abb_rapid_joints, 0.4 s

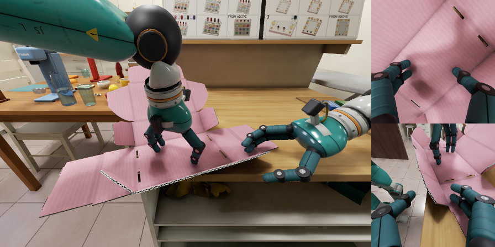R joints 31 52 -30 91 -67 67 -173, 420 -159 849, -3 85 -53, 99 8 8, 69, tips 0 -44 145, 12 42 146, -12 41 146. L joints 82 36 -82 99 -113 72 -35, 454 21 840, 20 -8 -98, -48 -88 -3, 82, tips 0 47 145, 12 -52 147, -12 -51 146. Torso joints 484. Base. Head 0 30. Camera 197 0 1066, 87 0 -50, 0 -100 0
T_ROB_R: MoveAbsJ [30.8,52.5,-30.1,91.1,-67.1,67.0,-173.1], vmax, fine, tool0;
T_ROB_R: g_MoveTo 69.0;
T_ROB_R: Set_thumb [0.0,-44.2,145.1];
T_ROB_R: Set_index [11.5,42.4,146.3];
T_ROB_R: Set_middle [-11.5,41.5,146.4];
T_ROB_L: MoveAbsJ [81.9,35.9,-82.2,99.2,-112.6,72.0,-35.2], vmax, fine, tool0;
T_ROB_L: g_MoveTo 82.1;
T_ROB_L: Set_thumb [0.0,47.4,145.0];
T_ROB_L: Set_index [11.5,-52.3,146.7];
T_ROB_L: Set_middle [-11.5,-51.4,146.1];
Set_torso [484.2];
Set_base [0.0,0.0,0.0];
Set_head [-0.1,29.9];

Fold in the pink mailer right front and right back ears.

T_ROB_R: MoveAbsJ [39.8,38.7,-18.6,74.7,-82.4,87.0,-172.4], vmax, fine, tool0;
T_ROB_R: g_MoveTo 69.4;
T_ROB_R: Set_thumb [0.0,-44.6,144.9];
T_ROB_R: Set_index [11.5,42.8,146.3];
T_ROB_R: Set_middle [-11.5,42.8,146.4];
T_ROB_L: MoveAbsJ [81.9,35.4,-82.9,98.9,-113.4,72.1,-35.1], vmax, fine, tool0;
T_ROB_L: g_MoveTo 88.8;
T_ROB_L: Set_thumb [0.0,52.4,145.6];
T_ROB_L: Set_index [11.5,-52.0,146.7];
T_ROB_L: Set_middle [-11.5,-52.6,146.5];
Set_torso [482.6];
Set_base [0.0,0.2,0.0];
